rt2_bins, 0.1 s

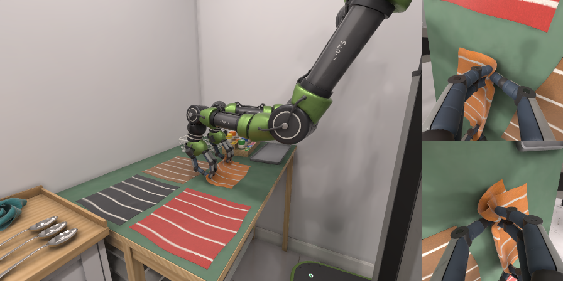R 553 -82 810, -43 0 -90, -90 14 42, 0, tips 0 -2 144, 12 12 144, -12 9 148. L 552 104 809, -43 0 -90, 90 12 -42, 0, tips 0 4 144, 12 -9 147, -12 -13 146. Base. Camera 209 728 1127, 45 -86 -25, -89 -45 -4

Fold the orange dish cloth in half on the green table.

0 128 128 128 128 128 128 255 128 128 128 128 128 128 128 128 128 128 128 128 128 128 128 255 128 128 128 128 128 128 128 128 128 128 128 128
